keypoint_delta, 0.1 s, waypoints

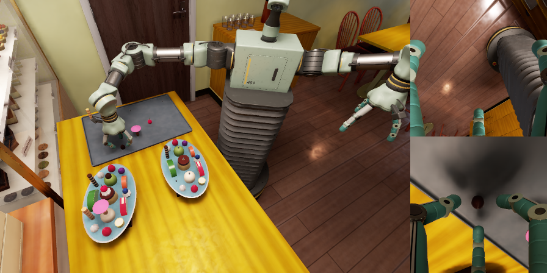R -360 720 608, 0 100 1, 70 -1 72, 54, tips 0 -35 147, 31 18 147, -30 17 147. L 554 455 489, 0 100 0, -97 0 -25, 142, tips 0 82 147, 71 -41 147, -71 -41 147. Base. Camera 766, 3 74 67, 100 -4 0

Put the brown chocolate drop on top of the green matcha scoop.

R500500500t500500500i500500500m500500500 L500500500502502500502500499 B500500500
